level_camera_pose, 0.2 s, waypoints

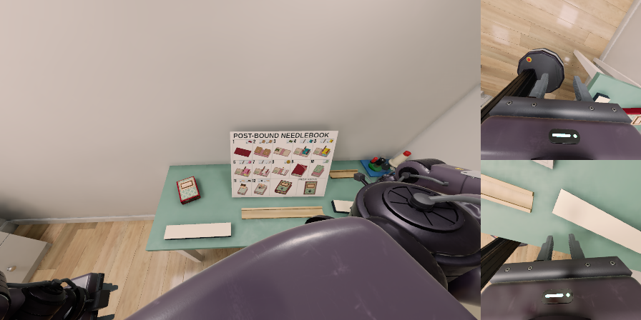R 437 611 214, 0 100 -1, 91 0 41, 30. L -343 564 -34, 0 100 0, -30 0 95, 50. Base. Head -29 52. Camera 1483, 0 78 62, 100 0 0
R609653304500600499591500541030 L414641241500600500470500595050 B500500500 E500500

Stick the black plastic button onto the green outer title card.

R624653305500600500591500541030 E501500
